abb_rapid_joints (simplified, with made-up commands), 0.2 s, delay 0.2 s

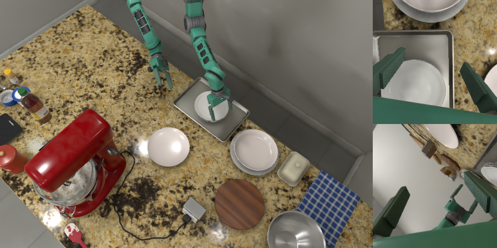R joints -61 -24 41 64 115 11 7, 324 282 189, 59 77 -25, -59 20 -78, 104. L joints 49 -24 32 93 141 94 -8, 267 613 152, 11 40 -91, 94 -34 -4, 104. Torso joints 571. Base. Camera 1004 828 1439, -39 -23 -89, -58 81 5
T_ROB_R: MoveAbsJ [-61.2,-24.5,40.7,63.8,114.8,10.9,7.5], v10, fine, tool0;
T_ROB_R: g_MoveTo 104.0;
T_ROB_L: MoveAbsJ [49.2,-24.1,31.7,92.8,141.2,93.5,-7.8], v10, fine, tool0;
T_ROB_L: g_MoveTo 104.0;
Set_torso [571.0];
Set_base [0.0,0.0,0.0];

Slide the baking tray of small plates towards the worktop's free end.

T_ROB_R: MoveAbsJ [-59.9,-35.7,81.7,22.9,136.6,-3.4,1.8], v1000, fine, tool0;
T_ROB_L: MoveAbsJ [53.3,-20.8,29.9,89.7,140.3,91.8,1.4], v100, fine, tool0;
Set_base [0.1,-0.1,0.0];
